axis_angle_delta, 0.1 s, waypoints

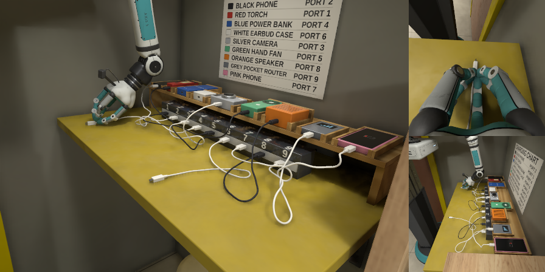R 350 227 19, -69 18 -71, 63 64 -45, 5, tips 0 -11 145, 9 -2 145, 8 10 146, -3 8 144, -11 -5 146. Base. Camera 27 -681 300, 62 71 -34, 77 -64 5

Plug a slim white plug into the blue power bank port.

position: 0.0 0.1 0.1; rotation: 0.07 -0.07 1.00 0.9; gripper: 1.5; thumb: 0.0 -0.8 0.1; index: 0.8 -0.3 0.1; middle: 0.2 0.5 0.0; ring: -0.7 0.7 0.2; little: -0.6 -0.1 0.0
base: 0.0 0.0 0.0
